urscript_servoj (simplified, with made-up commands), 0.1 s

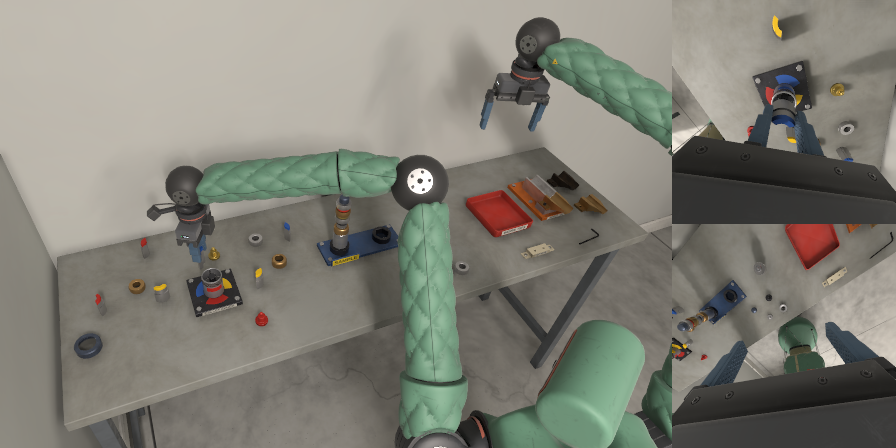R joints 154 9 -127 69 -26 100 -136, 696 31 457, 0 0 -100, 0 -100 0, 110. L joints 136 0 101 96 44 79 -4, 524 770 165, 0 -1 -100, 99 -14 0, 31. Torso joints 402. Base. Camera -327 515 1078, 72 -6 -69, -3 -100 7
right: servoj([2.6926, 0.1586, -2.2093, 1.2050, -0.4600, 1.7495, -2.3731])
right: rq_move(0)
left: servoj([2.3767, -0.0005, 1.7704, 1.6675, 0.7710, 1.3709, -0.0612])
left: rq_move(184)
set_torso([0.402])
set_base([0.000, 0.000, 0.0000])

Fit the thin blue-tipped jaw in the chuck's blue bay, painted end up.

right: servoj([2.6931, 0.1598, -2.2094, 1.2069, -0.4601, 1.7484, -2.3727])
left: servoj([2.3811, -0.0054, 1.7802, 1.6746, 0.7760, 1.3561, -0.0828])
left: rq_move(207)
